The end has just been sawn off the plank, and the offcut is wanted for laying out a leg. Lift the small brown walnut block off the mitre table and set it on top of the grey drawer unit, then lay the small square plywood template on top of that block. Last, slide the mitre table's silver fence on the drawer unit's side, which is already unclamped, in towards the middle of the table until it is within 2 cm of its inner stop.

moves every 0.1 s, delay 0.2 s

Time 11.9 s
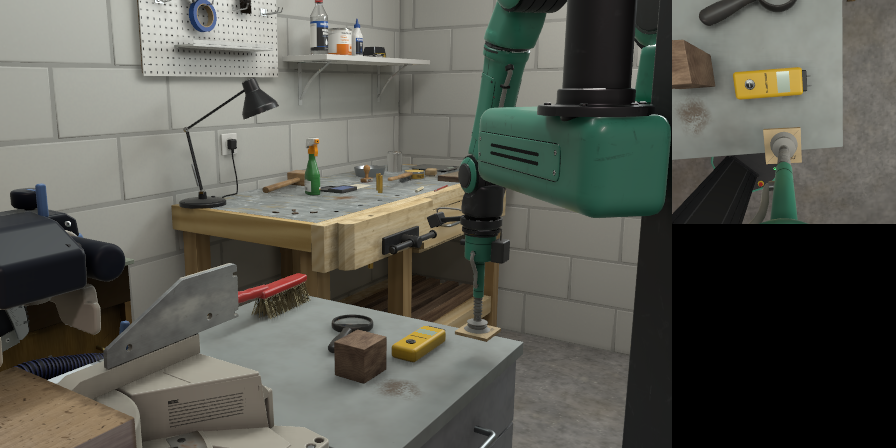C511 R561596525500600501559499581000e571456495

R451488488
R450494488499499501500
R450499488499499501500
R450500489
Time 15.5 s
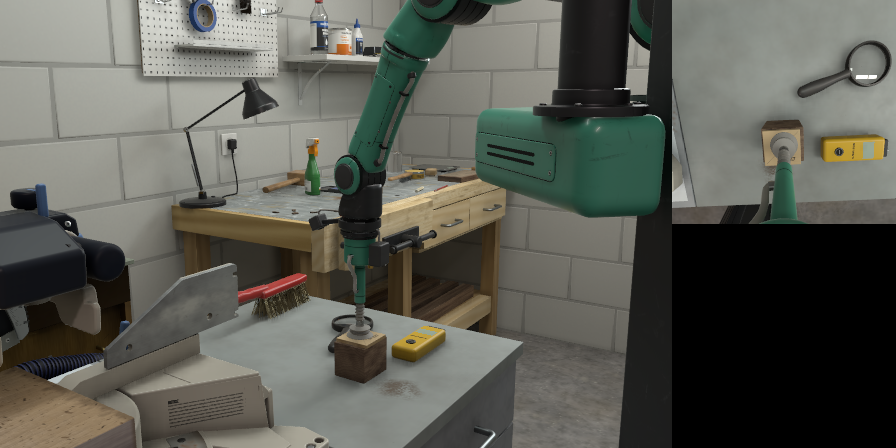C511 R511596513500600500556500583040e541461480

R492473497501500500500
R481473493503500499500
R469478489505500499500
R460483486506500498500
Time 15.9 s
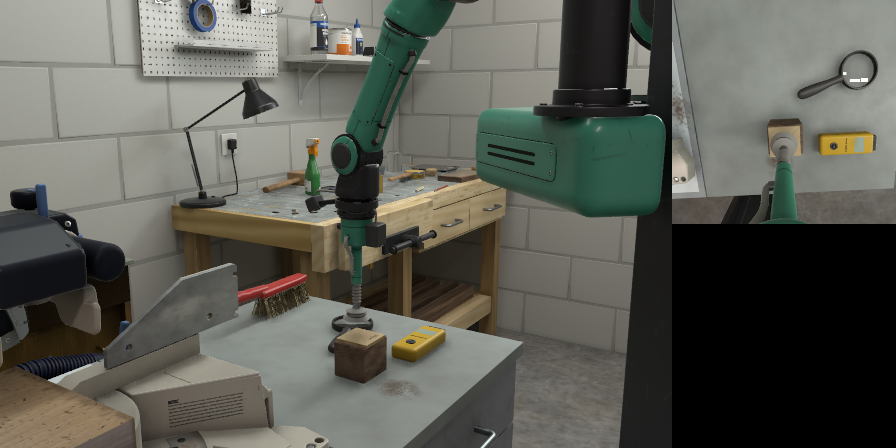C511 R509586513500600502556499583040e541454478

R455485486507500498500
R454486485507500499500
R454485484507500499500
R456486482507500499500
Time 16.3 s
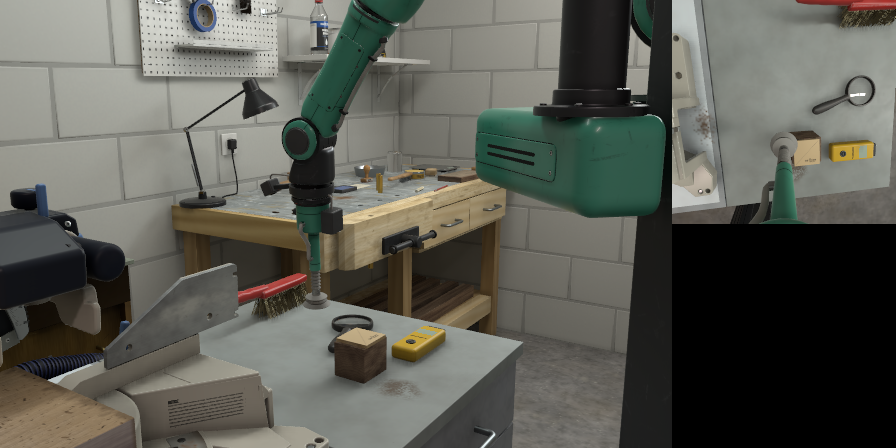C511 R491579508503599511556489582040e533451469

R461489478507500499500
R470493477506500499500
R480496481504500500500
R490499487502500500500
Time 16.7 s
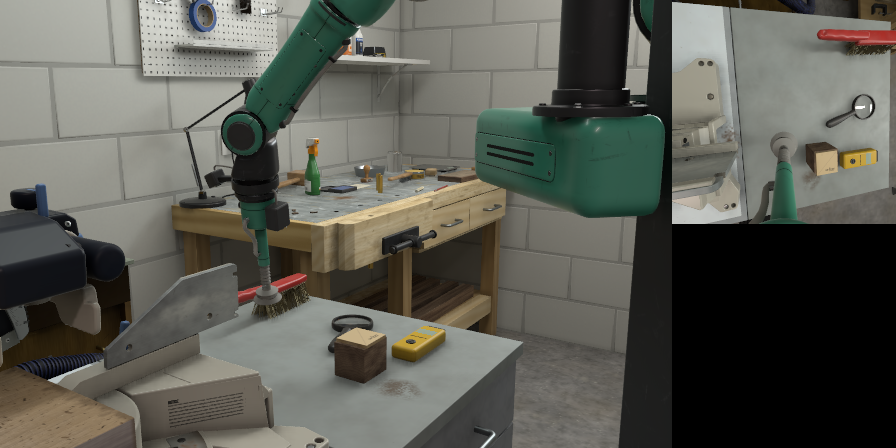C511 R472575500505598521556480580040e525455459

hold
R501499498
hold
hold
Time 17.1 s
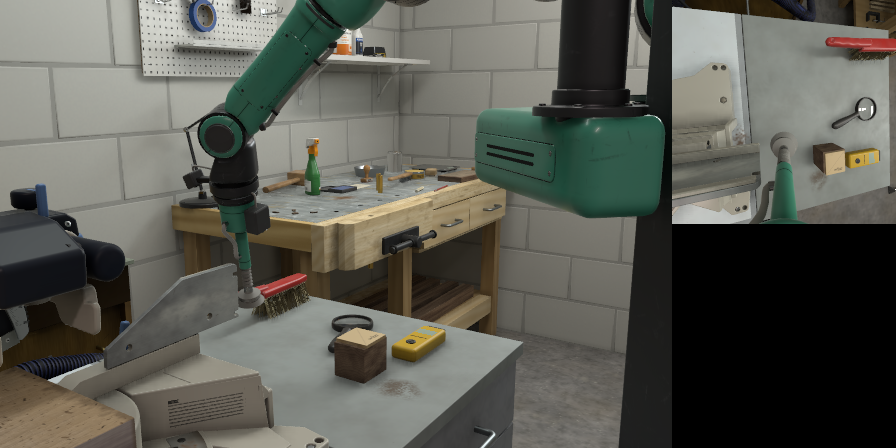C511 R468574496506597524556477580040e522457454

hold
hold
R501498498
hold
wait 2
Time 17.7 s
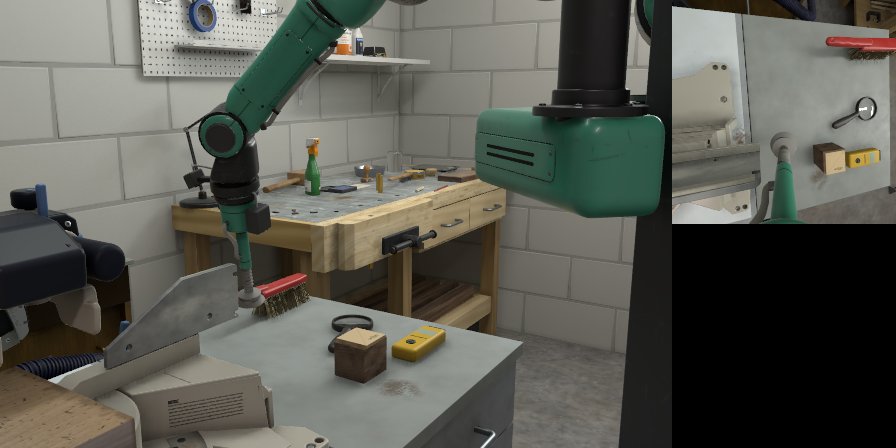C511 R468574495505597524556478580040e522457454

R499499495
R495499491
R493499487
R492499486
R491499484
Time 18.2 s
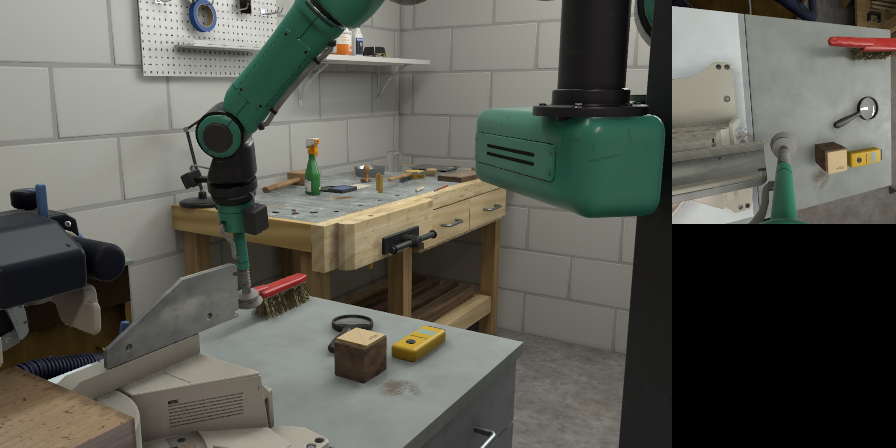C511 R467574493505597524556478580040e521457453

R490499482
R489499481
R489499481
R489499482
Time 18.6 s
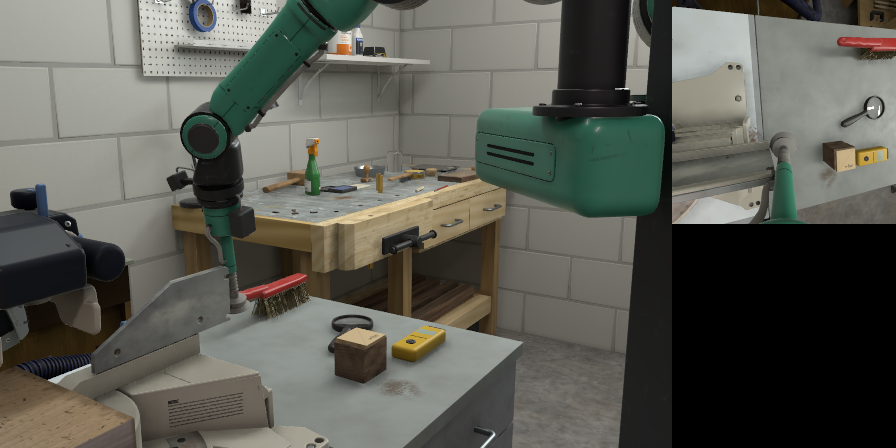C511 R463574488505597523556478580040e520459449

R490499482
R491499484
R493499487
R497499492
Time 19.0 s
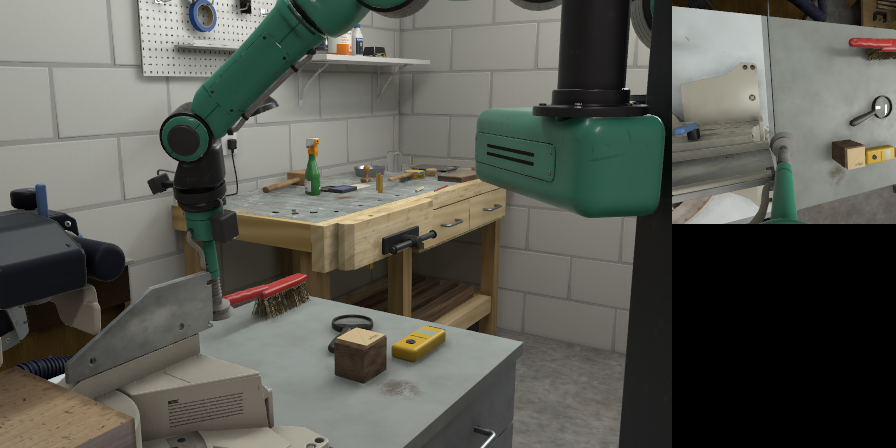C511 R458574481505597523556478580040e518462445

hold
hold
hold
R506497506
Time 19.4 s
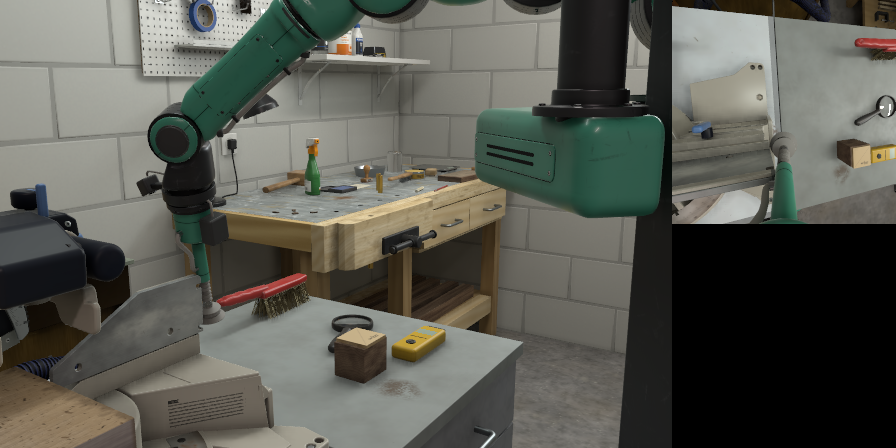C511 R455574478505597523556478580040e517463444

R513493513
R521485520
R528476522
R532466519
R534460513
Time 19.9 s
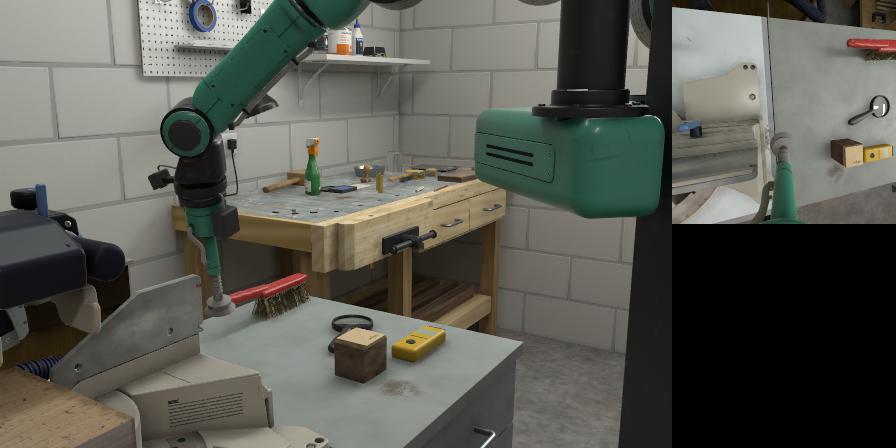C511 R460571482505597523556478580040e519457446

R532459508
R529463506
R523471505
R516480504500500499500
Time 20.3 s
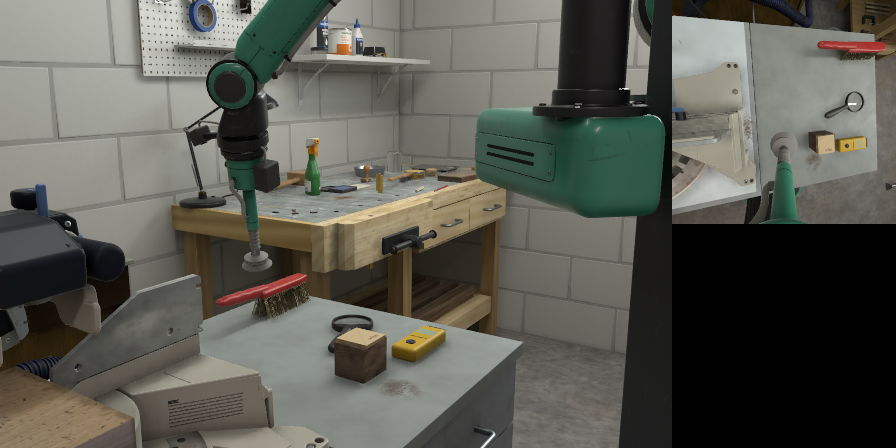C511 R473556489504597524556478580040e528437449

R509489502
hold
hold
hold
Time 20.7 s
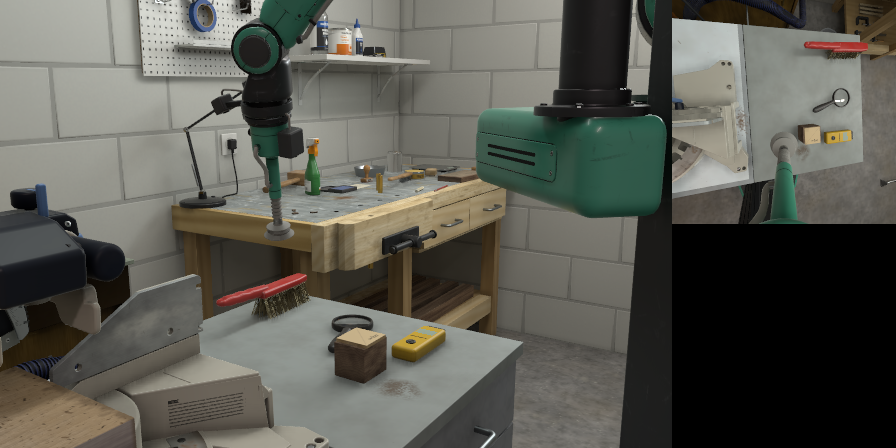C511 R480547490504597524556478580040e534429449

hold
hold
hold
hold
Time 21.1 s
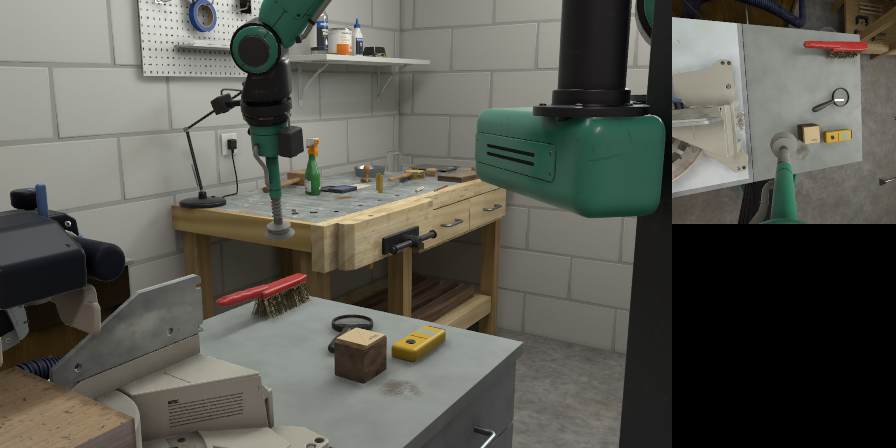C511 R480546490505597524556478580040e534429449

hold
hold
hold
hold
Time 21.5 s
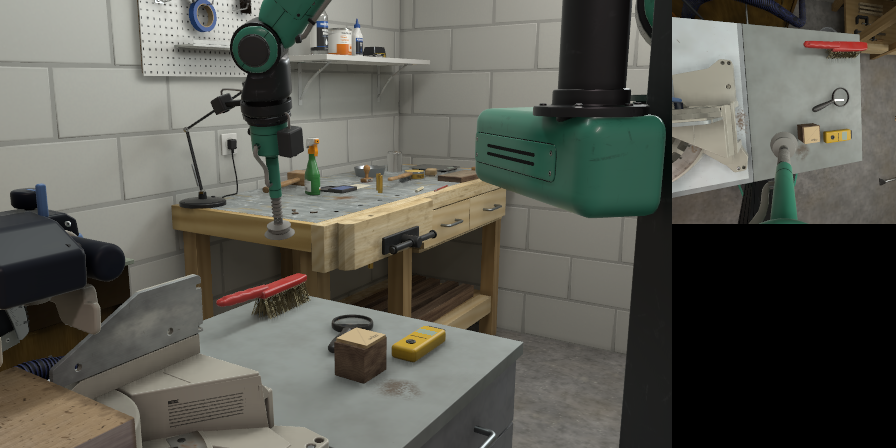C511 R480546490505597524556478580040e534429449

hold
hold
hold
hold
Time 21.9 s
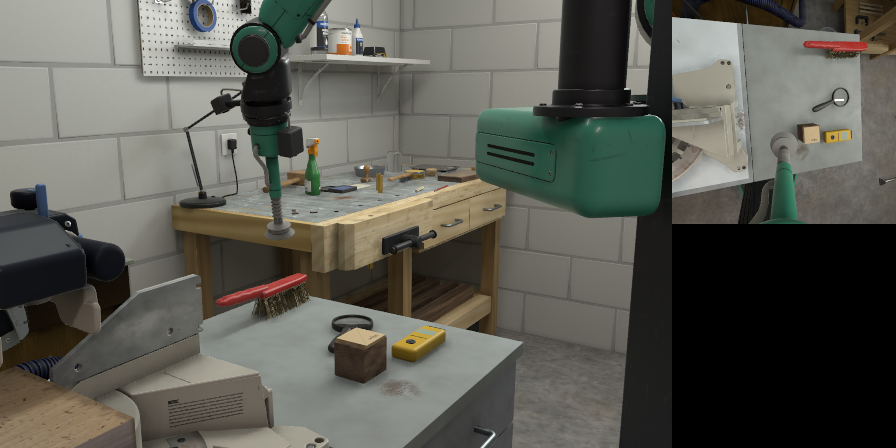C511 R480546490505597524556478580040e534429449

done
